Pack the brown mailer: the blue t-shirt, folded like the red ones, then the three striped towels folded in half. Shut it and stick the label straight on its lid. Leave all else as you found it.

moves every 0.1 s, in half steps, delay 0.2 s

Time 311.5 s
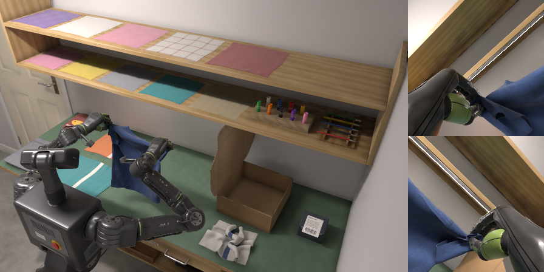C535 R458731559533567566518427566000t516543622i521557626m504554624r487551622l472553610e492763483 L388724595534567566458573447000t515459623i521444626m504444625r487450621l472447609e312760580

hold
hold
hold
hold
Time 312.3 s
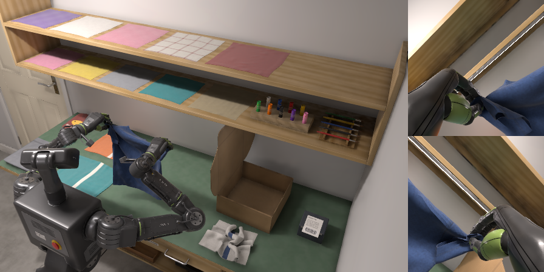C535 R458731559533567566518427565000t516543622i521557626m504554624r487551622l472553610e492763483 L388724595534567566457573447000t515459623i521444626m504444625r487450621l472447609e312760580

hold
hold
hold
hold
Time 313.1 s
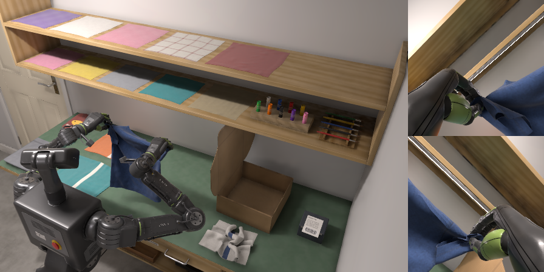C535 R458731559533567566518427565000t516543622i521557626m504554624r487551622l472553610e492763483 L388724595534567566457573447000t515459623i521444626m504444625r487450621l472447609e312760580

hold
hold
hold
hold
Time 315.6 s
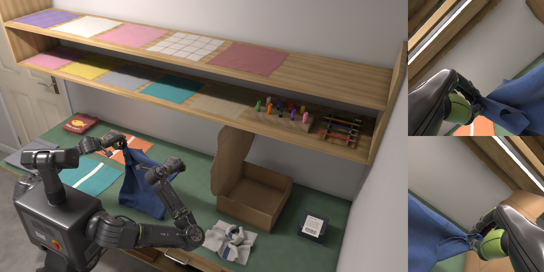C535 R472768567522587544538451578000t516543622i521557625m504554624r487551622l472553610e490778472 L401764605522587544449549429000t515459623i521444626m504444625r487450621l472447609e315776575

R526544544494504506500 L528548548492502502500
R525542541493504505500 L528546545492500502500
R525542541493504505500 L529544546491500504500
R526540544493504505500e488504525 L529544546491500504500
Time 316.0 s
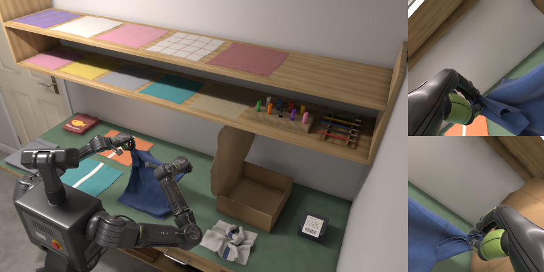C535 R478779577519591538542458580000t516543622i521557625m504554624r487551622l472553610e487780477 L408775616519590538447542427000t515459623i521444626m504444625r487450621l472447609e319779574

R526542544493504505500e488500530 L529544546494500503500
R526540544493504505500e485500531 L528544548494500503500
R525540546494504506500e482500536 L530542549494500503500
R527538547495504504500 L530540549494500503500
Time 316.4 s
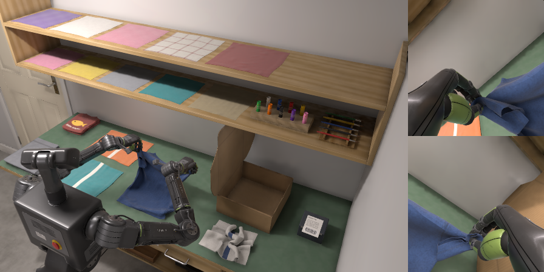C535 R483789587516594531546465581000t516543622i521557625m504554624r487551622l472553610e485781483 L414786627516593532445535424000t515459623i521444626m504444625r487450621l472447609e325779574

R527538547494504503500 L528542548491500504500
R524532543494504503500 L526534544494500503500
R519526536495502504500 L523528538495500502500
R511518525496502503500 L517518528496500503500
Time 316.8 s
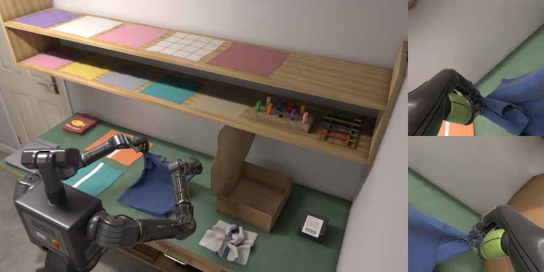C535 R489798597513596525550471582000t515543622i521557625m504554624r487551622l472553610e480780491 L420796638513596526444528422000t515459623i521444626m504444625r487450621l472447609e335778574

R507508516 L509508517
R502502505 L503502504500500500500
hold
L499496497
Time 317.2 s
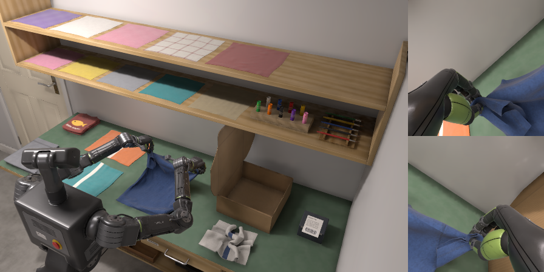C535 R492802603512597523551474582000t515543622i521557625m504554624r487551622l472553610e478779495 L423800644511597523444525421000t515459623i521444626m504444625r487450621l472447609e340776574

hold
hold
hold
hold
R498498499
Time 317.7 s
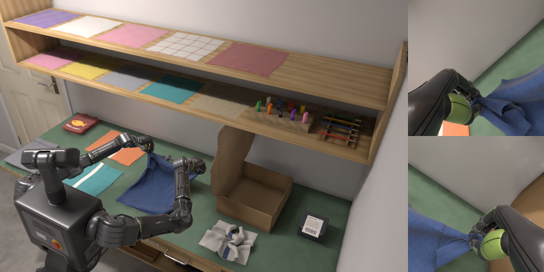C535 R492802603512597523551474582000t515543622i521557625m504554624r487551622l472553610e478779495 L423800643511597523444526421000t515459623i521444626m504444625r487450621l472447609e340776574

hold
R498496499
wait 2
B502500500
B510502501
B522505501
B533507502
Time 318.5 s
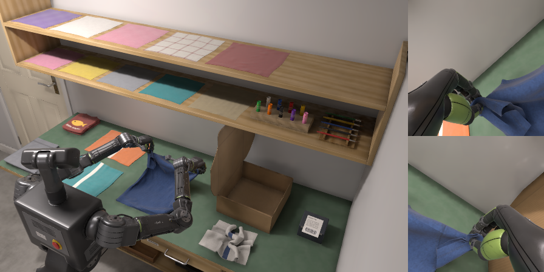C535 R492802603512596523551474582000t515543622i521557625m504554624r487551622l472553610e478779497 L423800644512597523444526421000t515459623i521444626m504444625r487450621l472447609e340776575

R500504509499500502500 B539507502
R499502506 B539507503
B534507502
B524505501
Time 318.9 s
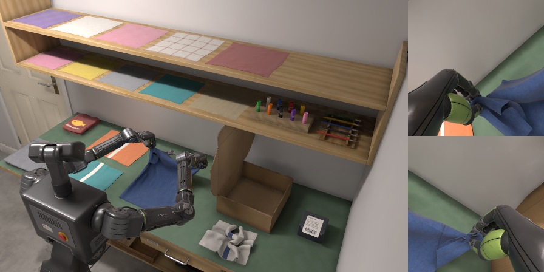C535 R496802619511597523551474582000t515543622i521557625m504554624r487551622l472553610e482779513 L426801659511597523445525421000t515459623i521444626m504444624r487450621l472447609e344776590

B510502501
hold
hold
hold
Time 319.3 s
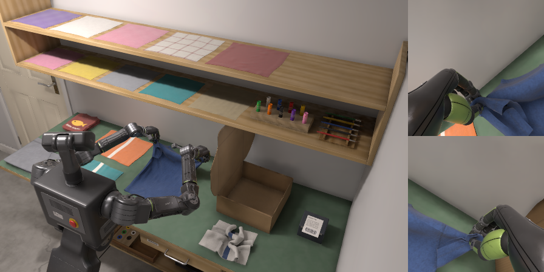C535 R497802628511597523551475582000t515543622i521557625m504554624r487551622l472553610e484779519 L428801668511597523445525420000t515459623i521444626m504444625r487450621l472447609e344776597

hold
hold
hold
hold
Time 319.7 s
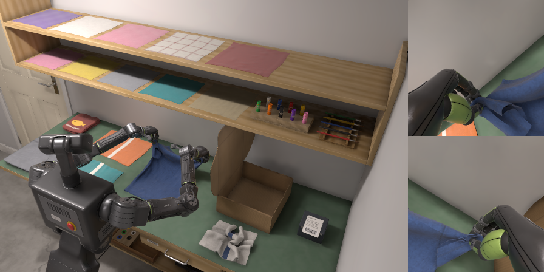C535 R497802627511597523551474582000t515543622i521557625m504554624r487551622l472553610e484779519 L428800666511597523445526421000t515459623i521444626m504444625r487450621l472447609e345776596

hold
hold
hold
hold
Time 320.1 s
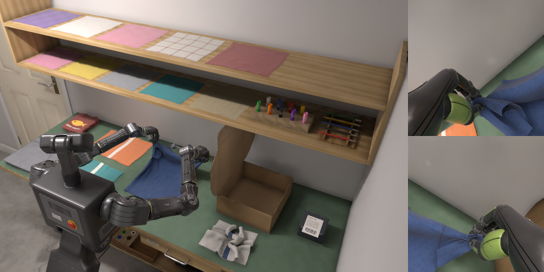C535 R497802627511597523551474582000t515543622i521557625m504554624r487551622l472553610e484779519 L428800667511597523445526421000t515459623i521444626m504444625r487450621l472447609e345776596

hold
hold
hold
hold
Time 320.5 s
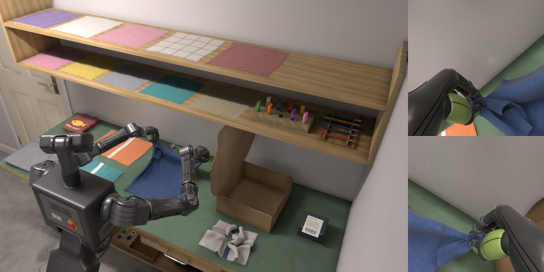C535 R497802627511597523551474582000t515543622i521557625m504554624r487551622l472553610e484779519 L428800667511597523445526421000t515459623i521444626m504444624r487450621l472447609e345776596

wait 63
R499502502 L499502502
R502510505501500498500 L502510505503500499500
R506522510 L507524513504500497500
R510532515504498497500 L511536517506500497500
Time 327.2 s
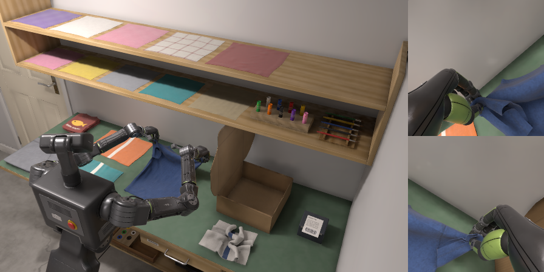C535 R497803627511597523551474582000t515543622i521557625m504554624r487551622l472553610e483780520 L428801667511597524445526421000t515459623i521444626m504444625r487450621l472447609e346776596

R514542519505498496500 L512546523509500496500
R514548519505498496500 L511554525510502494500
R513550518505498496500 L510556524510502494500
R514550517505496496500 L510556519508500493500
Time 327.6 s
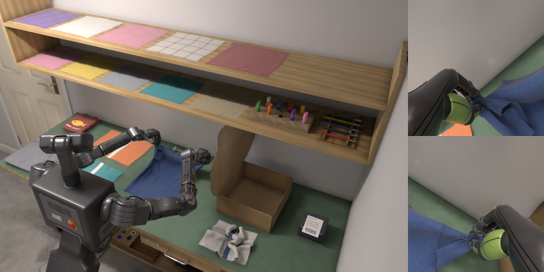C535 R500811631513596525549472582000t515543622i521557625m504554624r487551622l472553610e480782522 L431810672514595528445531422000t515459623i521444626m504444625r487450621l472447609e349779594

R510552515505496496500 L509558517507500495500
R512552511505496496500 L507558516507500495500
R509548509505494496500 L506552515506500497500
R506540506505496496500 L504546509506500497500
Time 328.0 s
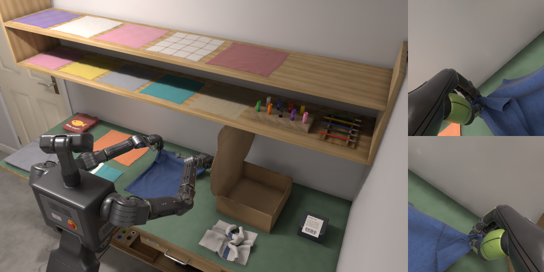C535 R503823636515595529546468583000t515543622i521557625m504554624r487551622l472553610e476784524 L433823677517593534446538425000t515459623i521444626m504444625r487450621l472447609e356781590

R503528504504498497500 L503530504
R503516499503498499500 L498518499503500499500
R499504497501498498500t501503498i500496498m500503500r500505500l499505500 Lt501494498i500504498m500499500r500495501l499496501
R497498494t500490501i500507499m500511501r500510500l498512500 L493498492t500508501i500493500m500491501r500485501l500490501
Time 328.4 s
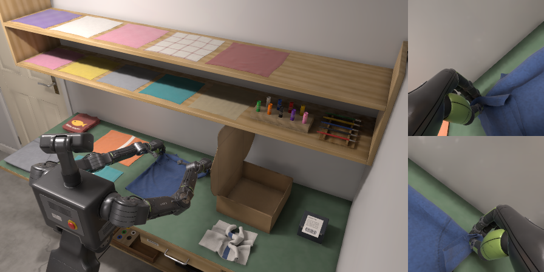C535 R505831637516594531543465583000t515543622i521557625m504554624r487551622l472553610e473785526 L434832680519591537446541426000t515459623i521444626m504444625r487450621l472447609e366777588

R495494493t500480502i500514500m500514501r500522501l500515500 L494492490t500518502i500485500m500486501r500482500l500481500
R495494493t499479503i500515501m500514502r500516500l500513500 L491494491t500520502i500485500m500487501l501485499
R494494494r500511499l501509500 L493492492t500513501m500492500r500491499l501492499
R497496494t500495500i500503500l501506500 L494494490r500495500l501495499e485504506
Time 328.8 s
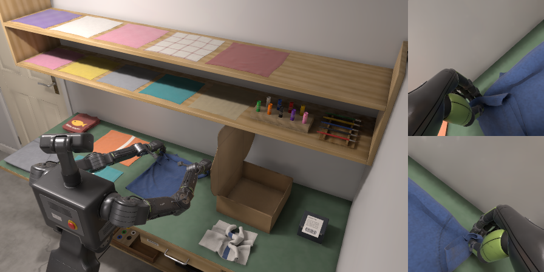C535 R505831637516593532542464583019t515531624i521566625m504565625r487566623l471566610e474786525 L434832680519591537446542427020t515469624i521435626m504434625r487435622l472434610e363780588

R497494494t500499500m500501500 L494494490l500497500e488504505
R495494493 L493494492i500501500e492504502
R495494493 L493494492i500501500e495504502
R497494494 L495492493e495502502
